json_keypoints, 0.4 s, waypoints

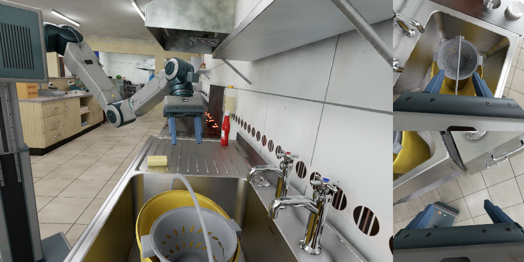R 724 -248 1083, 9 26 -96, 44 -88 -20, 110. L 767 311 1126, 44 -22 -87, -46 -89 -1, 60. Camera 1144 -74 1283, -65 72 -24, 73 68 7
{"right": {"points": [712.3, -279.4, 1198.0, 694.8, -191.0, 1095.5, 752.2, -304.9, 1070.0]}, "left": {"points": [714.4, 337.8, 1230.5, 748.9, 275.6, 1125.8, 785.9, 346.9, 1126.5]}}

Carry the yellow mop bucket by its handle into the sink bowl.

{"right": {"points": [713.2, -279.0, 1197.8, 695.9, -190.7, 1095.2, 753.2, -304.5, 1069.8]}, "left": {"points": [710.0, 341.7, 1248.2, 743.6, 278.6, 1143.8, 780.4, 350.0, 1143.4]}}
